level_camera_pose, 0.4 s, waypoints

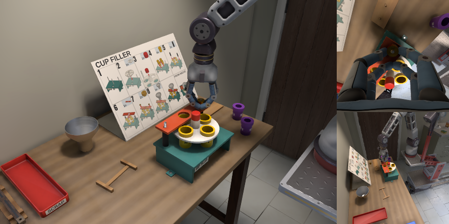R 104 497 815, 0 100 0, 99 0 -14, 19, tips 17 -17 146, 18 18 146, -18 5 142, -18 -5 142. Base. Camera 657, 0 55 84, 100 1 0
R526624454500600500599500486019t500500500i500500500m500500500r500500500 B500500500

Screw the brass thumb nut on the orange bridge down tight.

R527624454500600500600500510022t500498499i500501501m500502500r500499501
